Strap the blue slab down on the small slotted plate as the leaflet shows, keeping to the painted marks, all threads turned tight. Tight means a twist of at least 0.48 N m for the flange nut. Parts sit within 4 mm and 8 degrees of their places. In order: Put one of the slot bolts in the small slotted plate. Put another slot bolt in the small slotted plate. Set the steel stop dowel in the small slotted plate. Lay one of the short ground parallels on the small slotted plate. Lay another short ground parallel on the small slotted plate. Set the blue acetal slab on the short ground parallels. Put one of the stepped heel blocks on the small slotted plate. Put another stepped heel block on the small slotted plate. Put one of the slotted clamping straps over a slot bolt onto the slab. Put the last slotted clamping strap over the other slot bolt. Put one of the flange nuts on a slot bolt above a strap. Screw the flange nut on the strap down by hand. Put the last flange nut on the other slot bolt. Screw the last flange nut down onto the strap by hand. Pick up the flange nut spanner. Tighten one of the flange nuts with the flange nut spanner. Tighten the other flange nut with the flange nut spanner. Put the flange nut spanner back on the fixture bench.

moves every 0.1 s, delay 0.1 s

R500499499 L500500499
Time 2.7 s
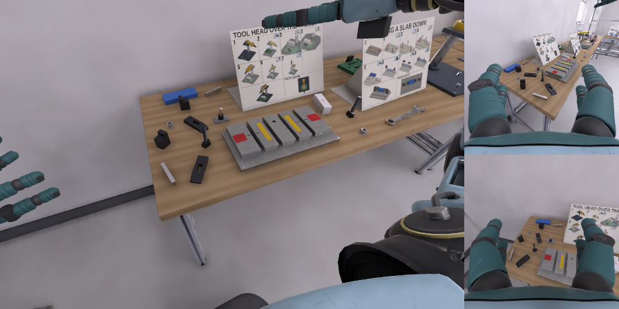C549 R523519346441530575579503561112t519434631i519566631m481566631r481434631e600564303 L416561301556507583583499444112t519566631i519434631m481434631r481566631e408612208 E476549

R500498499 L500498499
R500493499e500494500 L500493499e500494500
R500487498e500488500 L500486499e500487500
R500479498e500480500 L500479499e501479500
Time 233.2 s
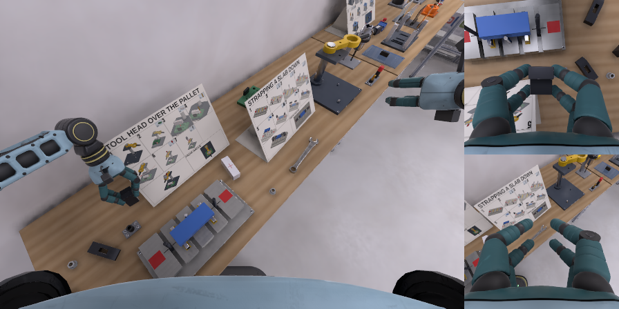C557 R594579345494564576600500507024t519480631i519520631m481520631r481480631e620567234 L424645313529590467427499432025t519520630i519479631m481479631r481520631e376572265 E500557

L573498512501462499500
L573498512501462499500
L573498512500462499500
L573498512500462498500
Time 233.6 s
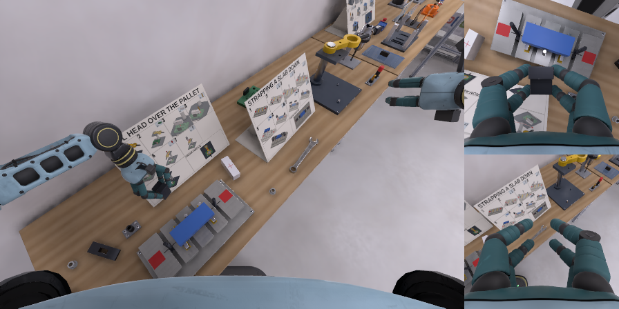C557 R594579345494564576600500507024t519480631i519520631m481520631r481480631e620567234 L447645318540590482461499408025t519520630i519479631m481479631r481520631e380577268 E500557

L574498512501462498500
L574497512501462498500e525523518
L573498511501461499500
L571500511501461499500
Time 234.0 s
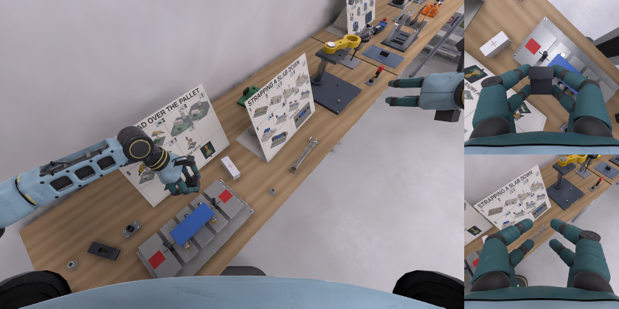C557 R594579345494564576600500507024t519480631i519520631m481520631r481480631e620567234 L471645322544590500502499400025t519520630i519479631m481479631r481520631e388585273 E500557

L562509509501462499500
L551521507502462499500
L534537504502462499500
L519550500502463499500
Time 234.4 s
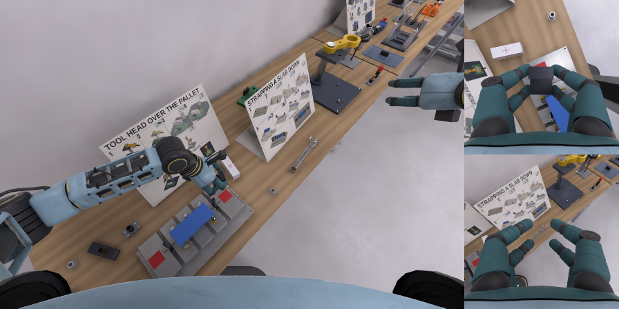C557 R594579345494564576600500507024t519480631i519520631m481520631r481480631e620567234 L488652325539590519543500410025t519520630i519479631m481479631r481520631e400595276 E500557

L508555498501469499500
L502553497501476499500
L500544497501485499500
L500533498e512509493
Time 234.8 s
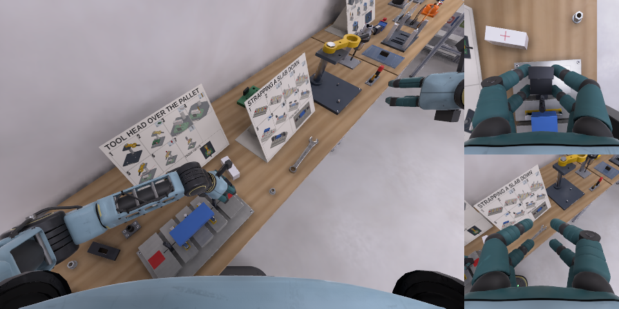C557 R594579345494564576600500507024t519480631i519520631m481520631r481480631e620567234 L490669325533590530568500426025t519520630i519479631m481479631r481520631e408604270 E500557

L500519498
hold
Lt500477490
hold
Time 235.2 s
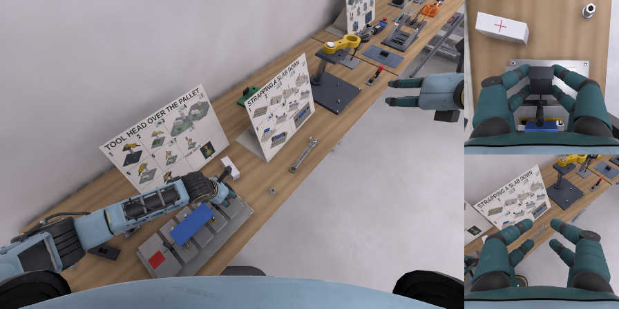C557 R594579345494564576600500507024t519480631i519520631m481520631r481480631e620567234 L490675325532589531569500428025t519520630i519479631m481479631r481520631e409605269 E500557

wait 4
L498498499
hold
hold
hold
L499502498
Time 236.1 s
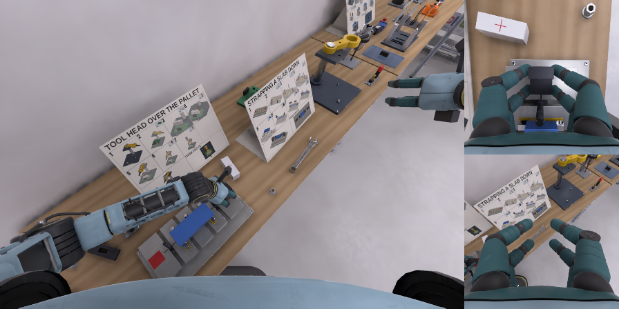C557 R594579345494564576600500507024t519480631i519520631m481520631r481480631e620567234 L490675325532589531569500428025t519520630i519479631m481479631r481520631e409605269 E500557

L499505498
L499508498
L498509499t500483493i500530486m500531485r500471486
Lt500494499i500511497m500511497r500490497
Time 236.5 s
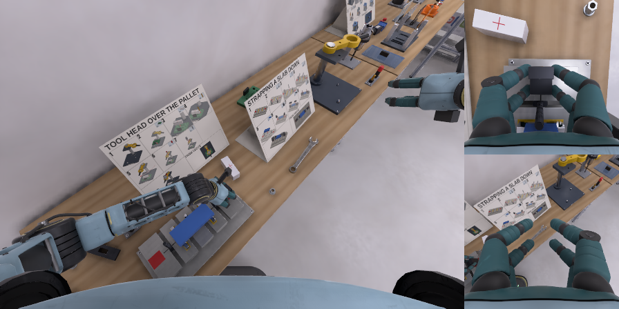C557 R594579345494564576600500507024t519480631i519520631m481520631r481480631e620567234 L490677325532589531569500428025t519520630i519479631m481479631r481520631e410606269 E500557

Lt500501500i500499500m500499500r500501500
Lt500503500i500497500m500497500r500503500
Lt500504500i500495500m500495500r500504500
Lt500508500i500493500m500492500r500508500
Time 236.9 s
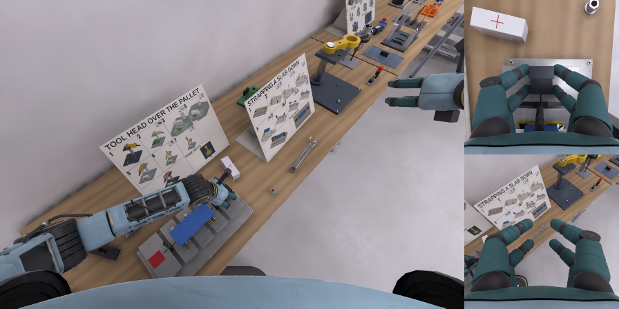C557 R594579345494564576600500507024t519480631i519520631m481520631r481480631e620567234 L490678325532589531569500428032t519524630i519475631m481475631r481524631e410606269 E500557

L499500499m500494500
Lt500504501i500497500m500497500r500504500
hold
hold
L497492496
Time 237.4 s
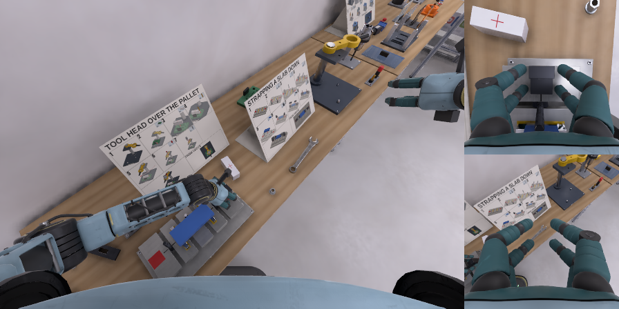C557 R594579345494564576600500507024t519480631i519520631m481520631r481480631e620567234 L490678325532589531569500428043t519530631i519470631m481470631r481529631e410606269 E500557

L493484493
L489471489
L485462486t500502500i500497500m500498500r500503500
L481456485501498499500e470486493
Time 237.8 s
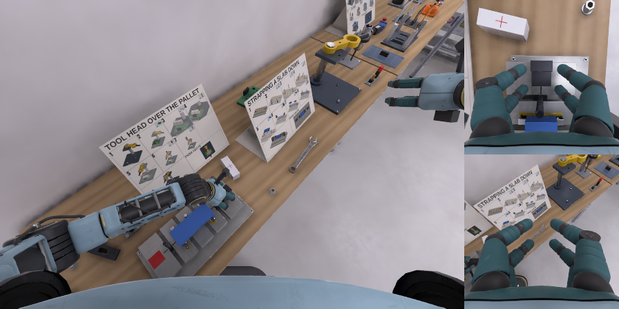C557 R594579345494564576600500507024t519480631i519520631m481520631r481480631e620567234 L487671322532589532569500428044t519531631i519470631m481470631r481530631e405604267 E500557

L475456487503496498500i500498500r500502500e466483490
L463466495507490496500e462481481
L449478506511483493500e460479470
L437491516516476491500e463480461
